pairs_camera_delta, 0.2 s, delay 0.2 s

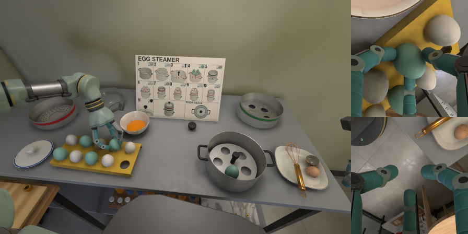R 416 143 349, 0 72 69, 98 -13 13, 36, tips 0 -26 146, 22 13 147, -22 13 147. L -249 101 622, 26 88 39, 94 -14 -31, 40, tips 0 27 147, 25 -14 147, -24 -14 147. Base. Head 14 44. Camera 564, 0 -72 -70

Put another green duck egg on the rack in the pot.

R: position x=+0 y=+0 z=+0 grip=-1 thumb thumb_x=+0 thumb_y=+0 thumb_z=+0 index index_x=+0 index_y=+0 index_z=-1 middle middle_x=+1 middle_y=-1 middle_z=-1 | L: position x=+0 y=+0 z=+0 grip=-18 thumb thumb_x=+0 thumb_y=-8 thumb_z=-4 index index_x=-13 index_y=+7 index_z=-5 middle middle_x=+12 middle_y=+7 middle_z=-5 | base forward=+0 left=+0 turn_left=+0.0
